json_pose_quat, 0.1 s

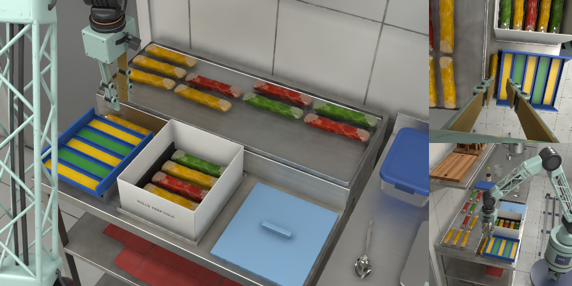R 294 -643 162, 0 -1 -100, 6 100 -1, 34. Base. Camera -560 349 1209, 35 -63 -69, -88 -48 0
{"arm": {"position": [0.294, -0.643, 0.162], "rotation": [0.001, 0.028, 1.000, -0.003], "gripper": 0.034}, "base": [0.000, 0.000, 0.000]}

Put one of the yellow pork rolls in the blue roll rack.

{"arm": {"position": [0.297, -0.665, 0.161], "rotation": [0.002, 0.024, 1.000, -0.005], "gripper": 0.054}}
